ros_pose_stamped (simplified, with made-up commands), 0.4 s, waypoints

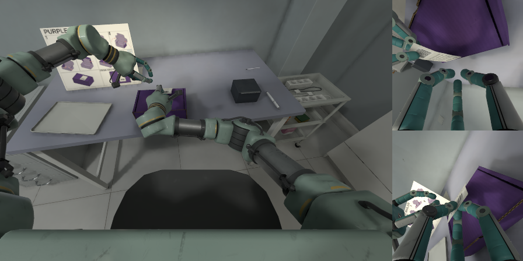R 595 146 885, 95 8 -31, -31 -3 -95, 0, tips 0 -9 146, 6 3 146, -6 3 146. L 674 214 910, 33 -55 -77, 14 83 -54, 14, tips 0 15 147, 13 -7 147, -13 -8 147. Base. Head 0 53. Camera 100 3 1289, 60 0 -80, 0 -100 0
right_pose: {position: {x: 0.5948, y: 0.1463, z: 0.8853}, orientation: {x: -0.597, y: 0.548, z: -0.397, w: 0.430}}
right_gripper: {position: 0.0000}
right_thumb: {thumb_x: 0.0000, thumb_y: -0.0089, thumb_z: 0.1463}
right_index: {index_x: 0.0057, index_y: 0.0032, index_z: 0.1459}
right_middle: {middle_x: -0.0059, middle_y: 0.0034, middle_z: 0.1459}
left_pose: {position: {x: 0.6744, y: 0.2144, z: 0.9102}, orientation: {x: 0.017, y: 0.940, z: -0.289, w: 0.179}}
left_gripper: {position: 0.0144}
left_thumb: {thumb_x: 0.0000, thumb_y: 0.0154, thumb_z: 0.1465}
left_index: {index_x: 0.0129, index_y: -0.0072, index_z: 0.1467}
left_middle: {middle_x: -0.0134, middle_y: -0.0077, middle_z: 0.1466}
base: {forward: 0.0000, left: 0.0000, turn_left: 0.000}
head: {pan: 0.000, tilt: 0.925}

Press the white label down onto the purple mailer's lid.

right_pose: {position: {x: 0.5854, y: 0.1450, z: 0.8462}, orientation: {x: -0.581, y: 0.534, z: -0.416, w: 0.452}}
right_gripper: {position: 0.0004}
right_thumb: {thumb_x: 0.0000, thumb_y: -0.0008, thumb_z: 0.1420}
right_index: {index_x: -0.0037, index_y: -0.0020, index_z: 0.1396}
right_middle: {middle_x: 0.0043, middle_y: -0.0023, middle_z: 0.1399}
left_pose: {position: {x: 0.6701, y: 0.1912, z: 0.8954}, orientation: {x: 0.017, y: 0.940, z: -0.289, w: 0.179}}
left_gripper: {position: 0.0142}
left_thumb: {thumb_x: 0.0000, thumb_y: 0.0155, thumb_z: 0.1465}
left_index: {index_x: 0.0131, index_y: -0.0074, index_z: 0.1468}
left_middle: {middle_x: -0.0130, middle_y: -0.0073, middle_z: 0.1469}
